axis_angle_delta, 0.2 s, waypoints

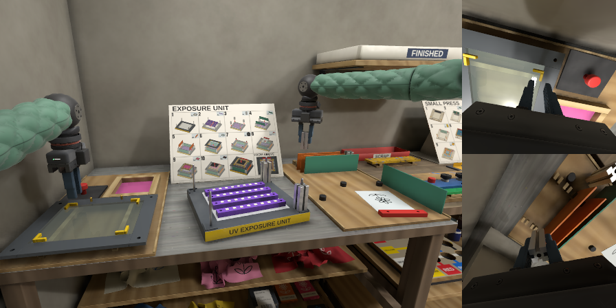R 866 -640 126, 1 0 -100, -88 -47 0, 26. L 948 162 74, 0 1 -100, 91 -41 0, 20. Base. Camera 213 160 353, 80 -54 -28, -56 -83 0

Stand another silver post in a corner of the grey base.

right position: -0.1 6.0 2.2; rotation: 0.03 0.07 1.00 5.0; gripper: 0.1
left position: 0.0 -0.1 0.0
base: 0.0 0.0 0.0
